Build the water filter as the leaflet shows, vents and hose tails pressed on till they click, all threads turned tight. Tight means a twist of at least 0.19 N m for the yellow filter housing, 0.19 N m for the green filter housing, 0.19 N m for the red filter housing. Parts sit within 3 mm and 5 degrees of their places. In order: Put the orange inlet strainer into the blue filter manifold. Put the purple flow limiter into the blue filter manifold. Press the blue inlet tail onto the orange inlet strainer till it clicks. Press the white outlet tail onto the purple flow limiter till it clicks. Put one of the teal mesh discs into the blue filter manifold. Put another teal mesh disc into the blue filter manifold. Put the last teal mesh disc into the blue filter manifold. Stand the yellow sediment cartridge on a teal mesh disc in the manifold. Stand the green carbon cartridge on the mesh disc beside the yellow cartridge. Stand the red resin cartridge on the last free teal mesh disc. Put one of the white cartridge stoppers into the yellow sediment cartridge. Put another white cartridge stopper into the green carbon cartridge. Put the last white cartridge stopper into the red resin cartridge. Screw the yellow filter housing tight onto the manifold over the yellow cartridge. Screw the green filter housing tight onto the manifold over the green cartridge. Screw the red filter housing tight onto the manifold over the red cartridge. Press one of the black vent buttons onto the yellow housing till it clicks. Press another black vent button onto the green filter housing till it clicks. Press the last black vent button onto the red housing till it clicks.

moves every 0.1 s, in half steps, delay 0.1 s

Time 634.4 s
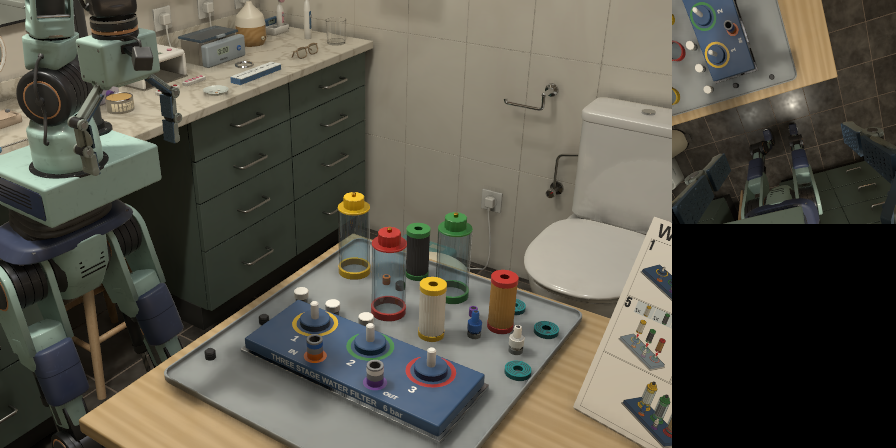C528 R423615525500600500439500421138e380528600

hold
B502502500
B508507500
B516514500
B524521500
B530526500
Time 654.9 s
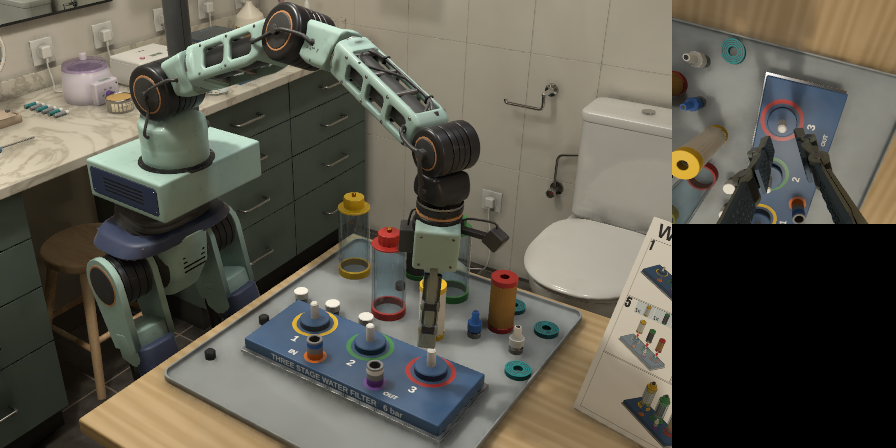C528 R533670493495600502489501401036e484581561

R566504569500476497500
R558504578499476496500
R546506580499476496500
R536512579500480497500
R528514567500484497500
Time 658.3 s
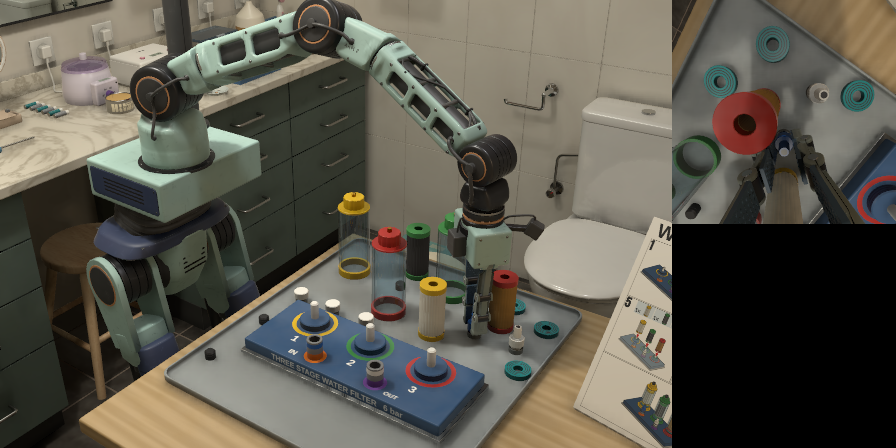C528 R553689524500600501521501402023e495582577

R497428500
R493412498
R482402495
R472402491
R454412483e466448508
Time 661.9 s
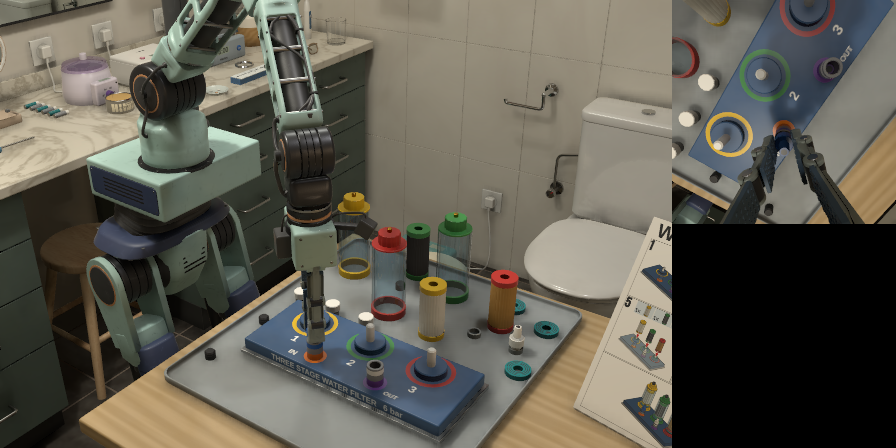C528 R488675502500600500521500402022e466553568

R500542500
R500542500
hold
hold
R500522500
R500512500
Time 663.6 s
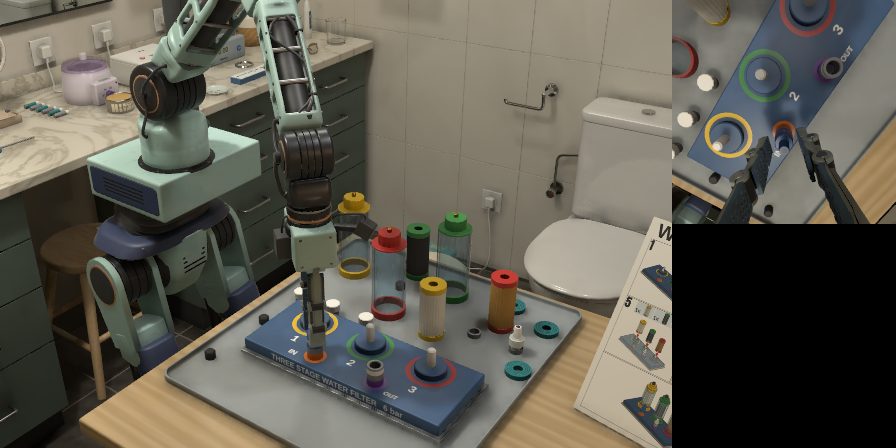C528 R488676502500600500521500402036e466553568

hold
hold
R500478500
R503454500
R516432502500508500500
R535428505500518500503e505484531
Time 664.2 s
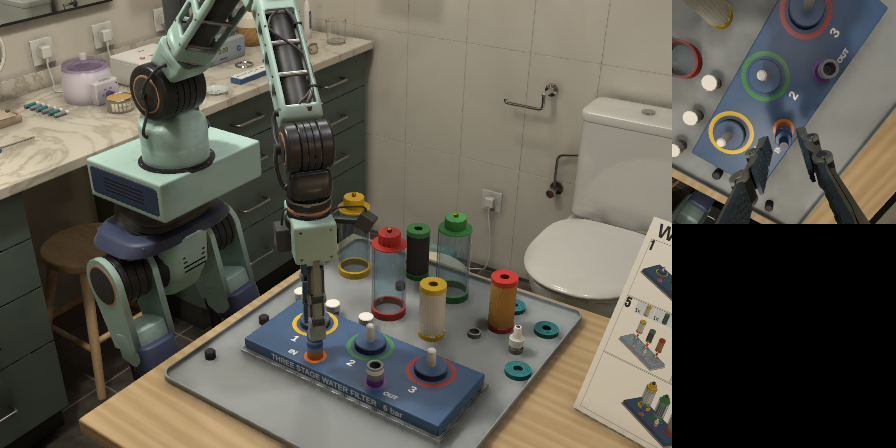C528 R488671502500600500521500402036e464551570

R563440508500530500500e523498533
R587460513499542499500
R602484514499550499500
R604500514499552499500
R606510515499552499500
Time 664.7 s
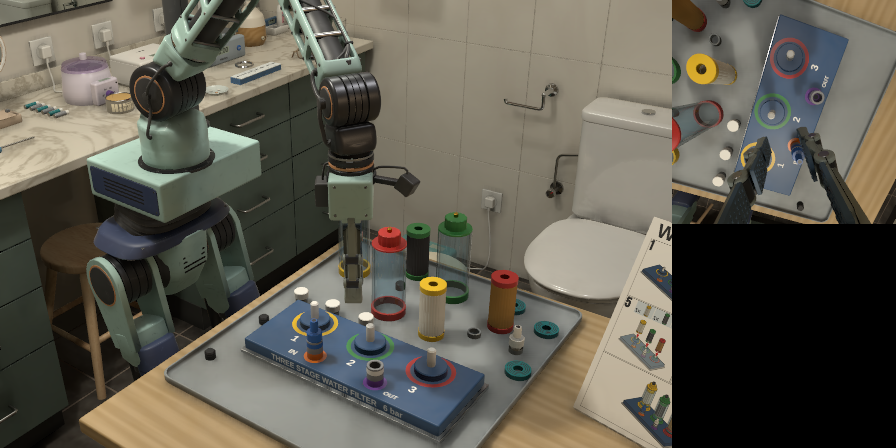C528 R509658505501600499485499401039e474554578

R602516514499550499500
R602522514499552496500
R603526512499552496500
R602526514499550496500
R600526512496550496500
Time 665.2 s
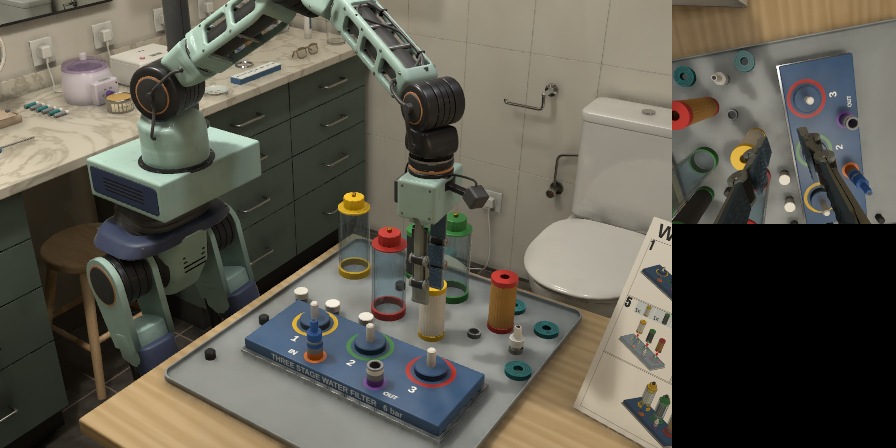C528 R534662509501600497444498417039e486566579

R600528512496550496500
R599530514497548494500
R587532510500544494500
R571530507500536494500
R551528504499526496500
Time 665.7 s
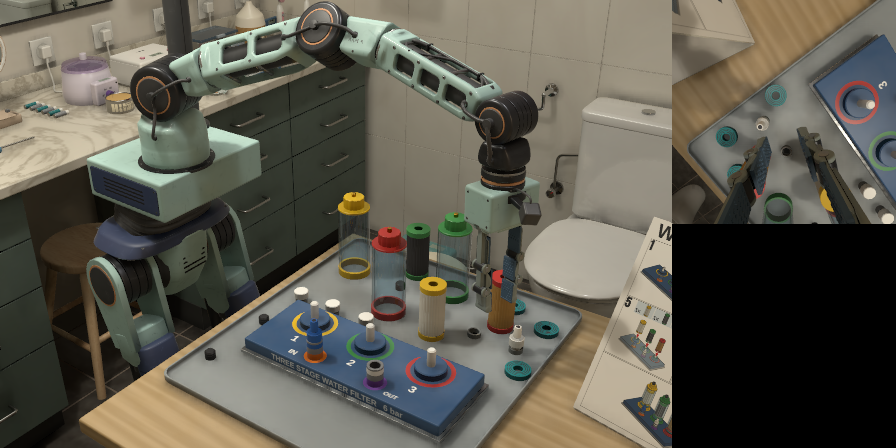C528 R561670513501600495414498449039e496588575

R534522504499516496500
R517514500500508497500
R507506499
R501504499
hold
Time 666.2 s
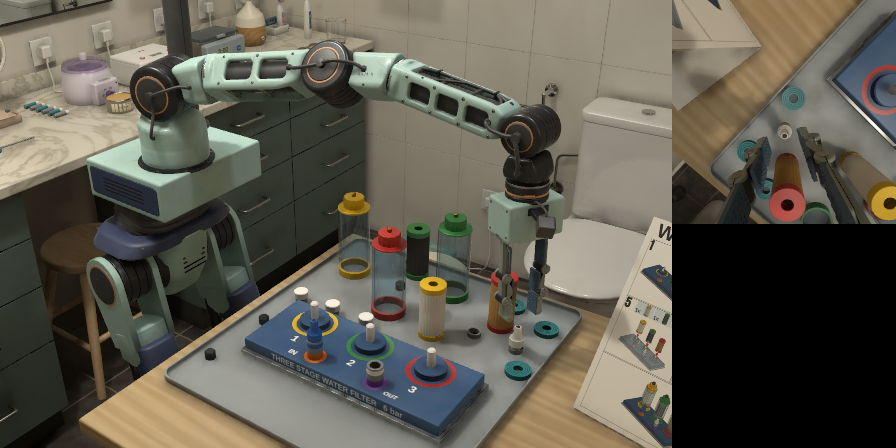C528 R568675513502600494407500462039e497600571

hold
R500520500
R500542500
R501550499
R501544499
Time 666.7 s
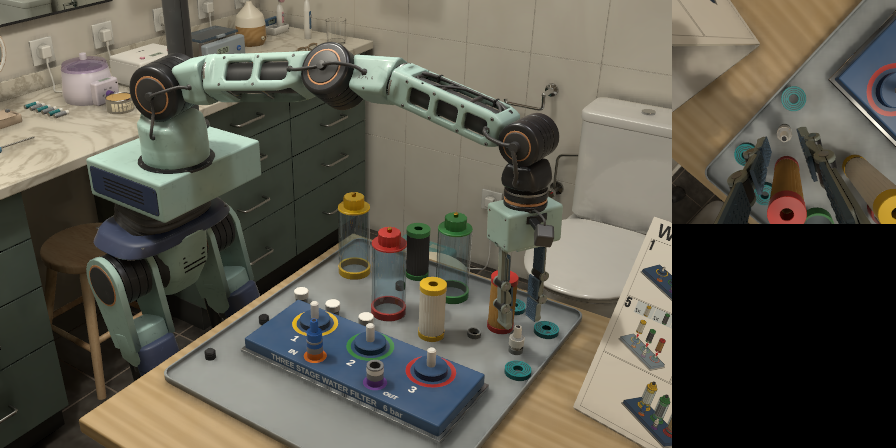C528 R568680513502600494408500462039e498601571

R500534500
R500524500
R500516500
R500510500
hold
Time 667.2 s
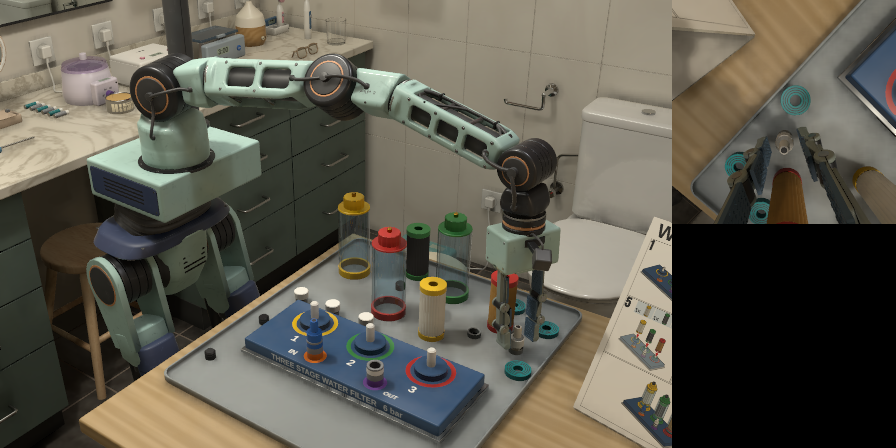C528 R568689513502600494408500462039e498605571

hold
R500500500500502500481
hold
hold
hold
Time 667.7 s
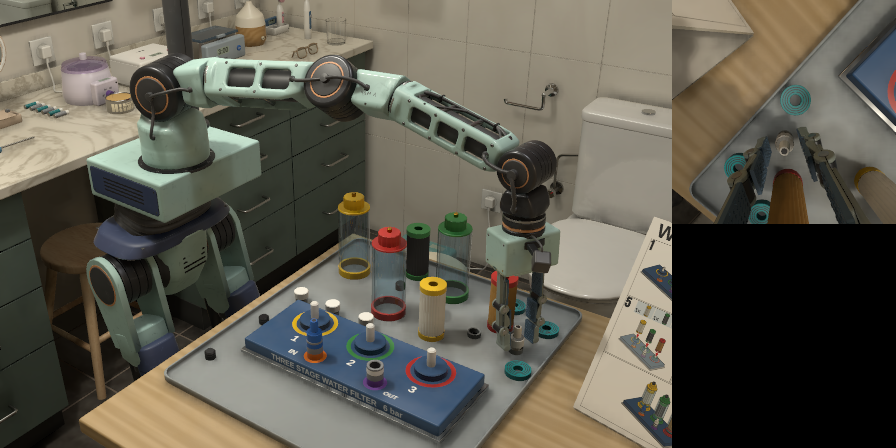C528 R569689513502600494407500463039e498605571

hold
hold
hold
hold
hold
hold
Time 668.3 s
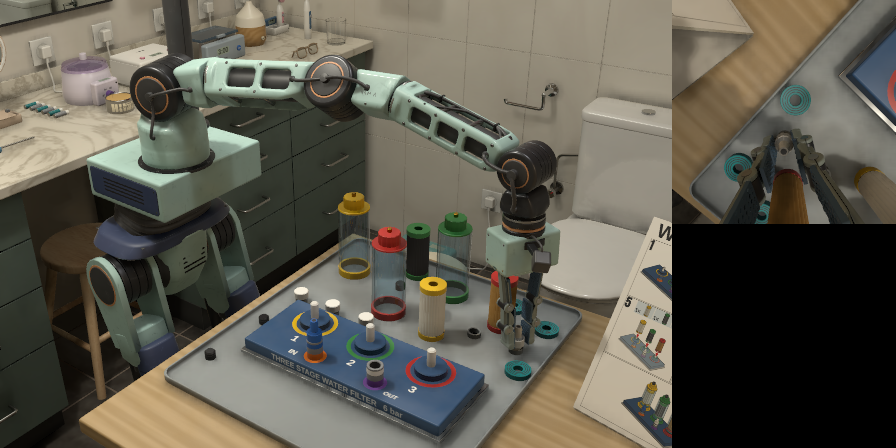C528 R569689513502600494407500463023e498605571

R499476499500500500490
R496452498
R480430491
R459424481e493430518
R436430470e487420521
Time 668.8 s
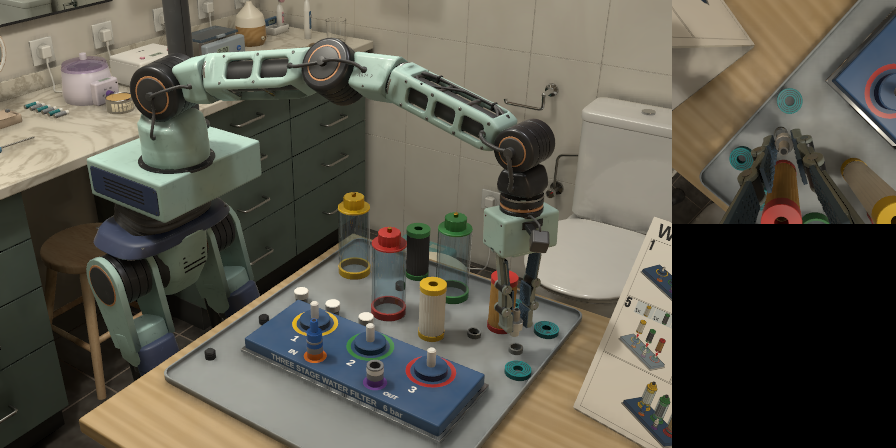C528 R566678512503600494407500463022e498599572

R417448463e480422514
R408464456e476432507
R403476454
R403484454
R399488452
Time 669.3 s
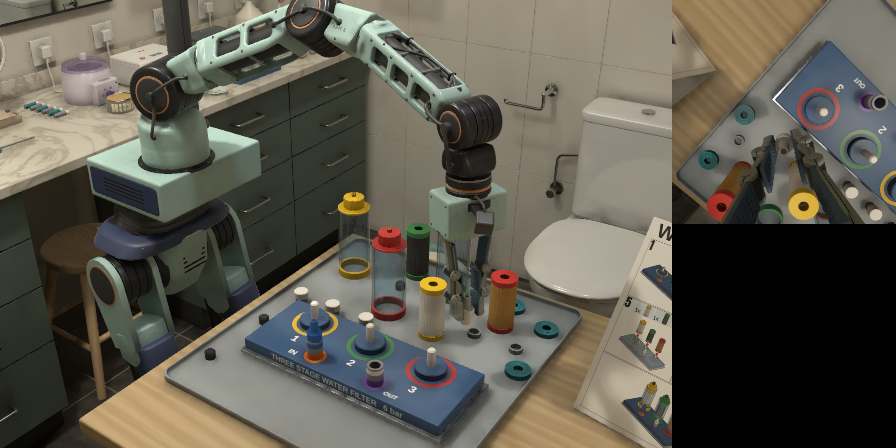C528 R543667501503600494407501462022e492579575

R399492452
R405496455
R412498460
R426502466
R445506475
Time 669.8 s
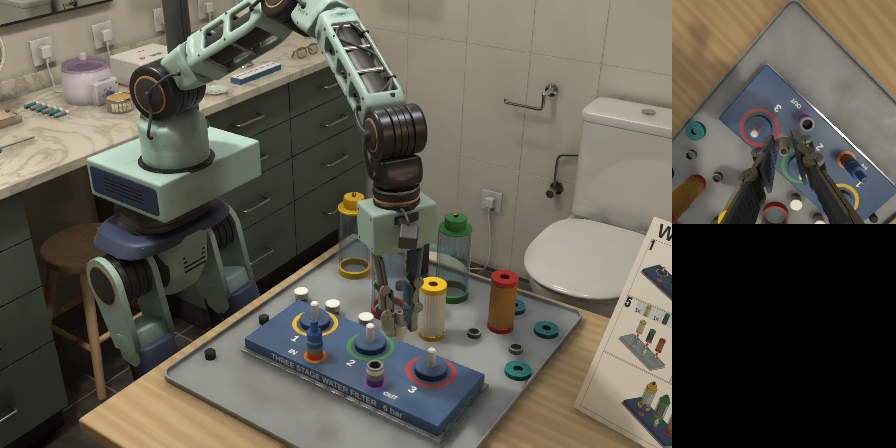C528 R517665489503600494407501463022e483569570

R465510484
R482508490e503506497
R493506496e504506502
R500504500
hold
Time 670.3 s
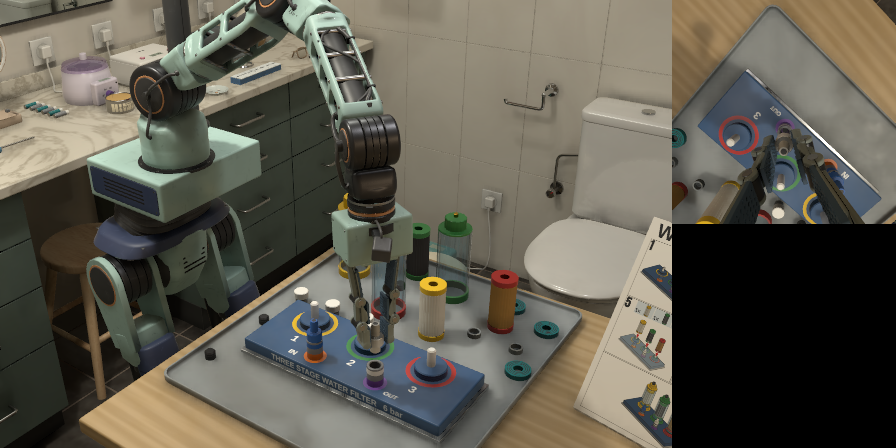C528 R511667485503600494407500463022e481568567

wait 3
R500512500
R500522500
R500526500
R500520500
R500516500
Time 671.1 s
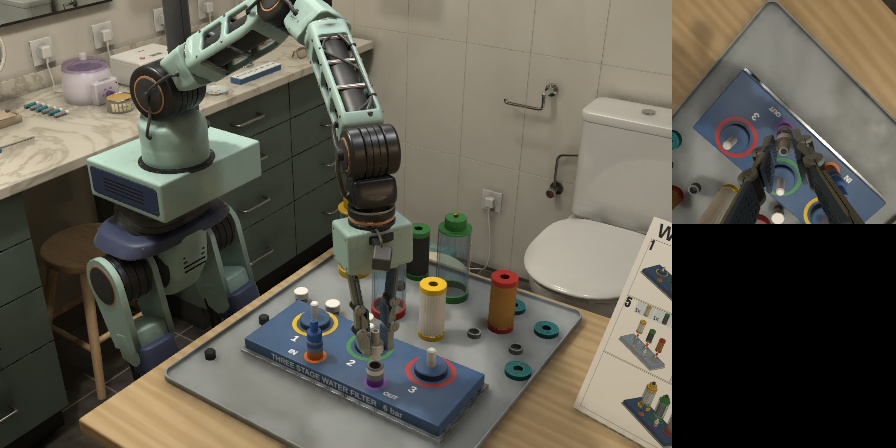C528 R511671485502600494407500463022e482570567

R500516500
R500518500
R500520500
R500522500
R500530500
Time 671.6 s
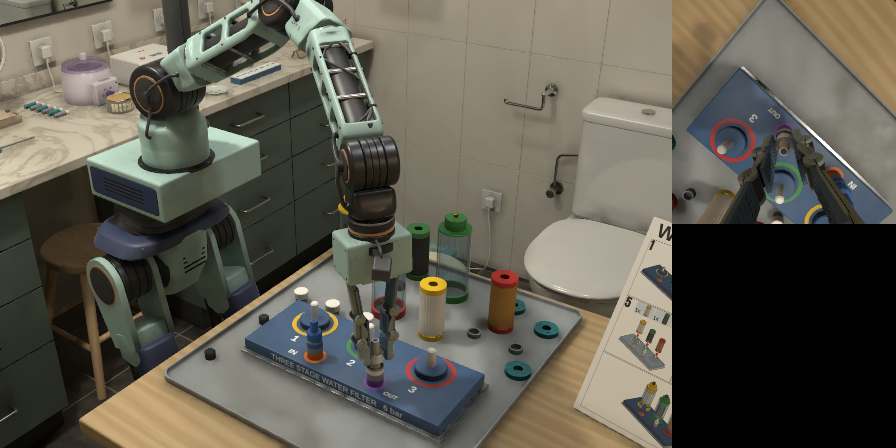C528 R511674485503600494407500462022e482571566

R500534500
R500544500
R500544500
hold
hold
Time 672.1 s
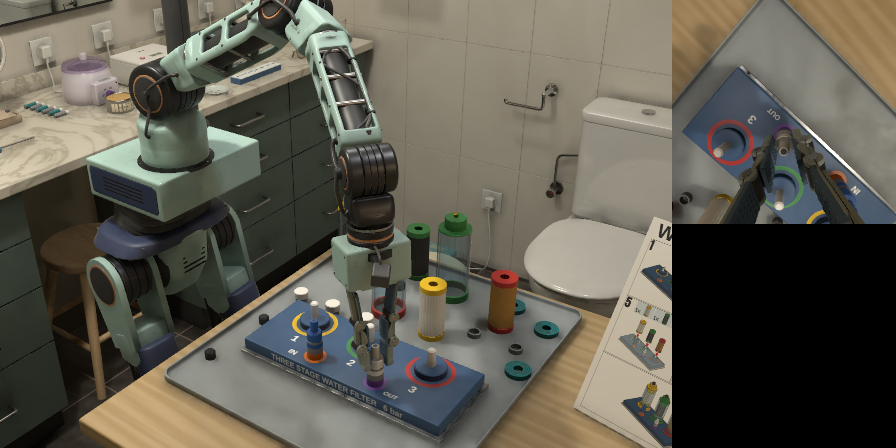C528 R511677485503600493407500462022e482572565

R500522500
R500512500
R500504500
R500498500
R500494500
hold
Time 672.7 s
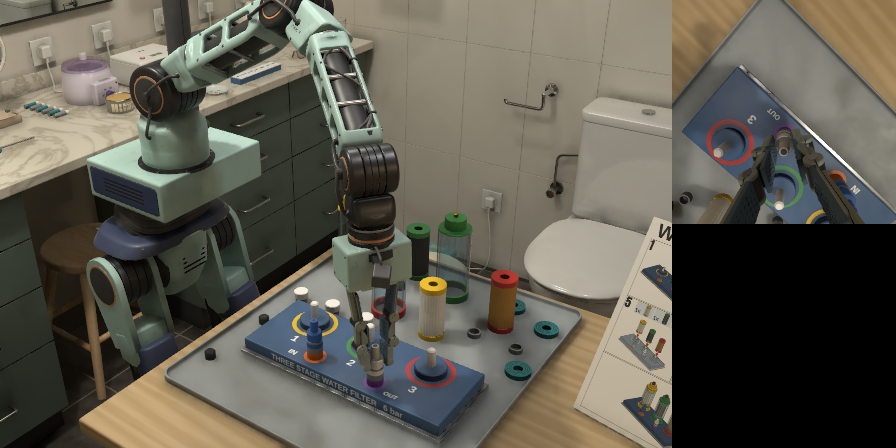C528 R511677485503600494407500462022e482572566

hold
R500494500500500500514
hold
hold
hold
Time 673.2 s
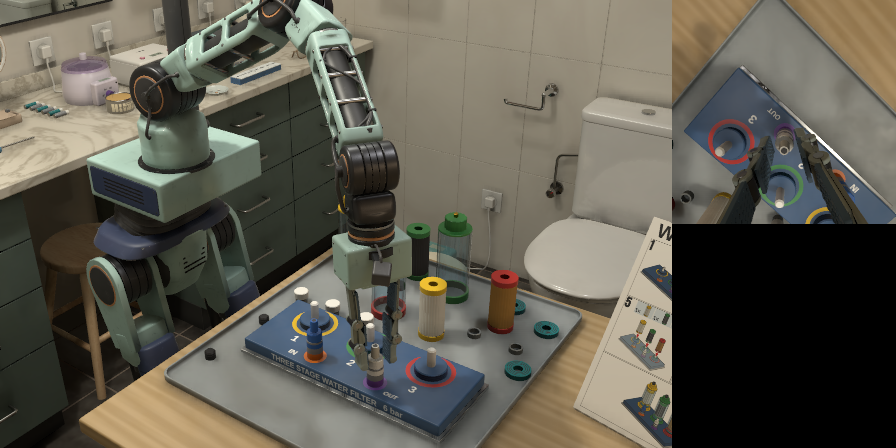C528 R511676485503600494407500462036e482571566

hold
hold
R500480500
R500454500
R508432500500498500500
R523424501500496500520e494482514
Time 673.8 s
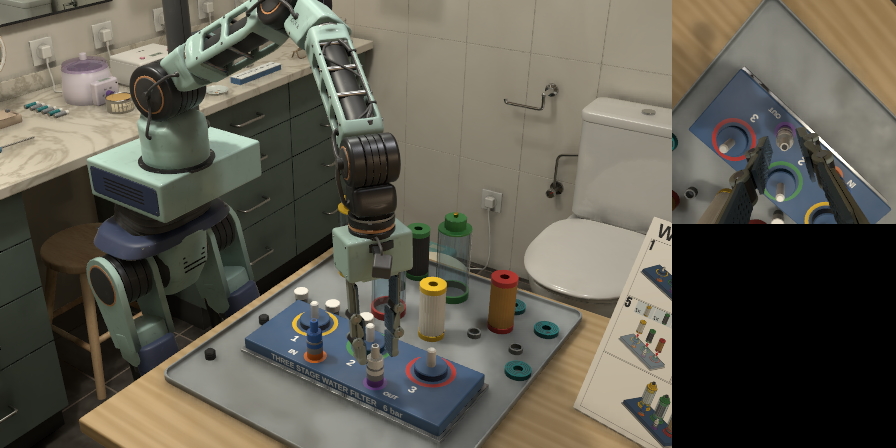C528 R511671485503600494407500462036e481570567

R552442505499492499500e508500511
R580468512497486497500
R594500518497484497500
R596520519497484497500
R597530526497482497500
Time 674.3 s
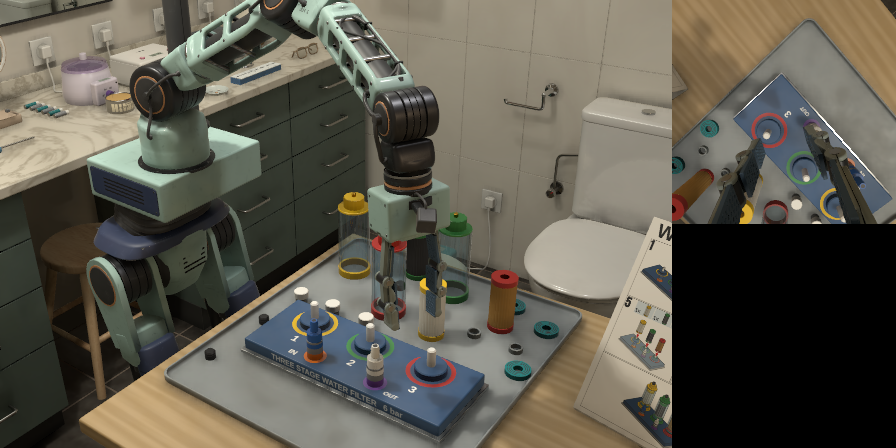C528 R526659488505600493411501454056e483570569

R595530533496482496500
R591530537496482496500
R590528542496482496500
R585530546496482496500
R585530554496482496500
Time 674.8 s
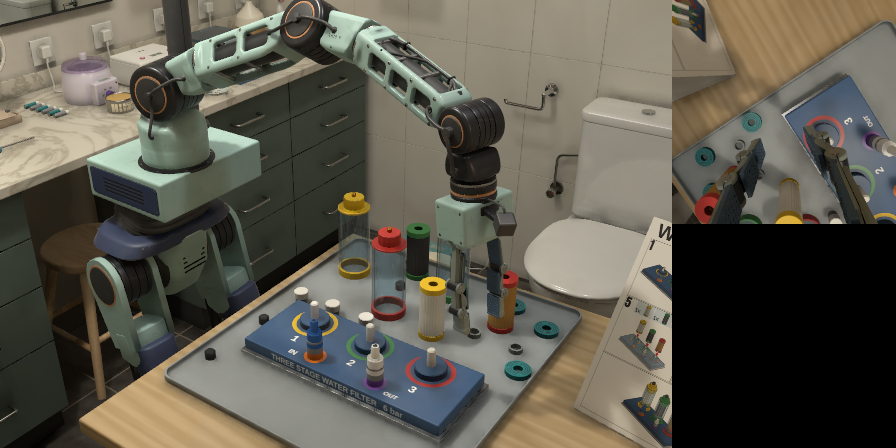C528 R554668498509599491421501439056e492583571

R581530558496482496500
R575532561496484496500
R571534565496484496500e528528535
R568534565496484496500e526530536
R557534562497486497500
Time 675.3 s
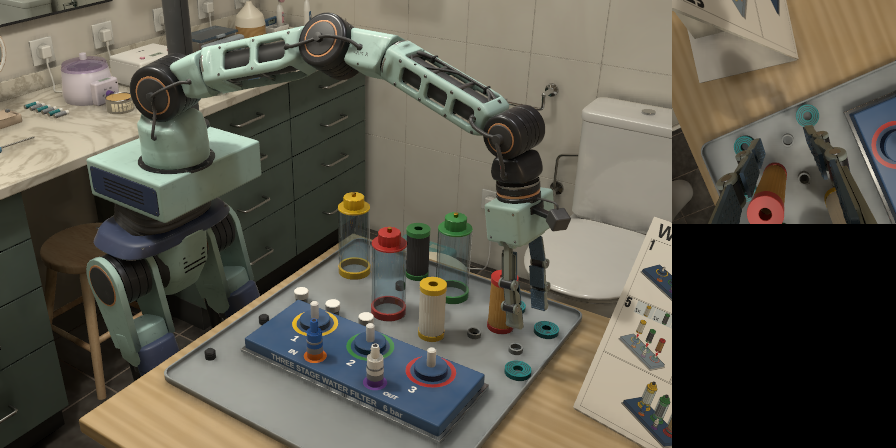C528 R572676513513599489431501428056e498590577

R544532552497488497500
R532526539497490497500
R518522524
R510514513500498500500
R504508504
